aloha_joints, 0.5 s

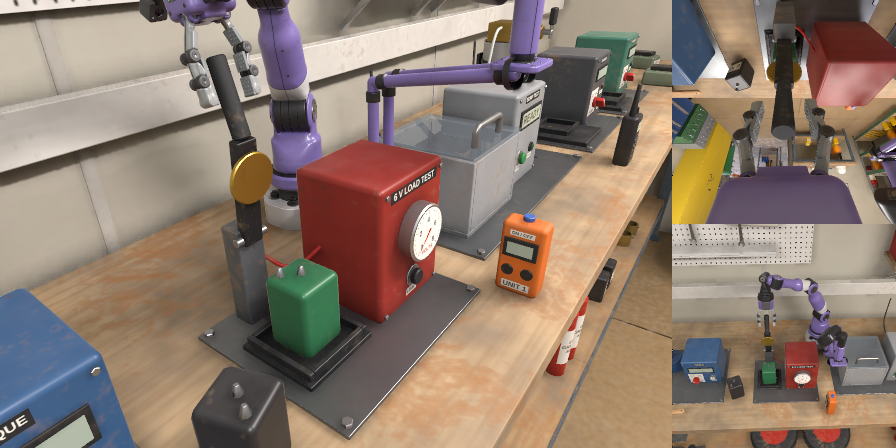R joints -32 18 51 54 108 -112, 280 185 1172, 1 29 -96, -100 -5 -2, 50. Camera 612 613 1287, -67 -57 -48, -63 77 -4
[-0.555, 0.319, 0.898, 0.937, 1.881, -1.958, 0.61]

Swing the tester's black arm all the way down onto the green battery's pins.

[-0.530, 0.309, 0.916, 0.995, 1.892, -1.990, 0.21]
